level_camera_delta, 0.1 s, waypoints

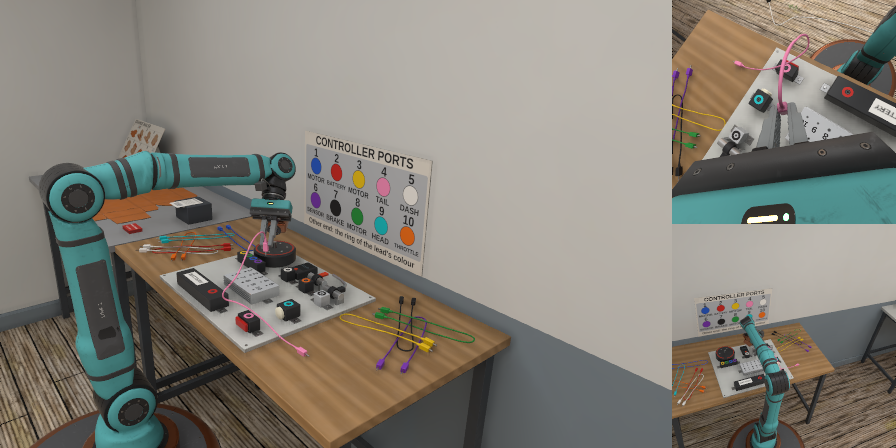R -178 532 1337, -8 77 -63, -99 0 13, 12. Base. Camera 725, 1 33 94, 100 -3 0

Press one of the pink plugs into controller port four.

R476557553499499500488 B500499500
